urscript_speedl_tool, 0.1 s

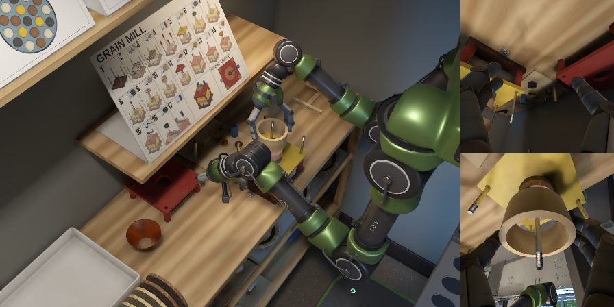R 137 1224 1147, 14 94 -32, 92 0 40, 87, tips 0 -53 145, 12 52 147, -12 52 147. L -5 1286 999, -2 92 39, -100 -2 -1, 97, tips 0 57 145, 12 -57 147, -12 -56 146. Base. Camera 1427, 1 76 65, 100 -1 0

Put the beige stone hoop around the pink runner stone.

speedl(in_tool([-0.004, 0.003, 0.018, 0.00, 0.00, 0.00]), a=5) # right
rq_move(108) # right
set_thumb([0.000, 0.000, 0.000]) # right
set_index([0.000, 0.000, 0.000]) # right
set_middle([0.000, 0.000, 0.000]) # right
speedl(in_tool([0.000, 0.000, 0.000, 0.00, 0.00, 0.00]), a=5) # left
rq_move(58) # left
set_thumb([0.000, 0.000, 0.000]) # left
set_index([0.000, 0.000, 0.000]) # left
set_middle([0.000, 0.000, 0.000]) # left
set_base([0.000, 0.000, 0.00])
